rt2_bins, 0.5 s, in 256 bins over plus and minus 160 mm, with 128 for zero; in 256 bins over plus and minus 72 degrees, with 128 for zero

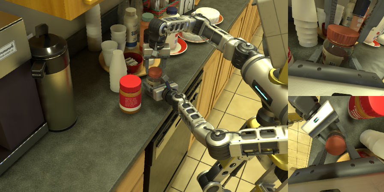R 377 -371 124, 0 0 -100, 98 -18 0, 60. L 380 -377 52, 22 -96 -18, -97 -23 0, 71. Camera 772 701 934, -24 -73 -64, -96 28 3

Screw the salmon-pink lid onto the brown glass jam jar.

0 128 128 129 128 129 132 47 128 129 128 128 128 125 26
